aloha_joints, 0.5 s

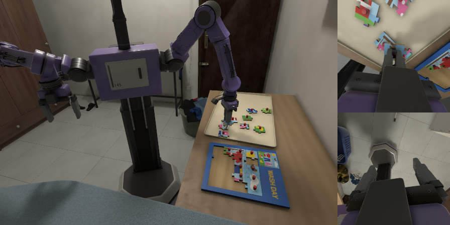R joints 155 63 42 127 85 104 -161, 381 -248 295, 0 0 -100, 0 -100 0, 94. L joints 148 22 -48 129 41 -20 8, 248 500 77, -1 0 -100, 100 -2 -1, 11. Torso joints 752. Base. Camera 1068 89 649, -86 9 -50, 15 99 -7
[2.586, 0.389, -0.844, 2.249, 0.711, -0.349, 0.143, 0.11, 2.709, 1.095, 0.729, 2.225, 1.491, 1.806, -2.803, 1.00, 0.752, 0.000, 0.000, 0.000]

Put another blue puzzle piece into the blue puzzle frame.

[2.444, 0.367, -0.594, 1.940, 0.434, -0.524, -0.123, 0.00, 2.710, 1.095, 0.729, 2.225, 1.492, 1.807, -2.803, 1.00, 0.752, 0.000, 0.000, 0.000]
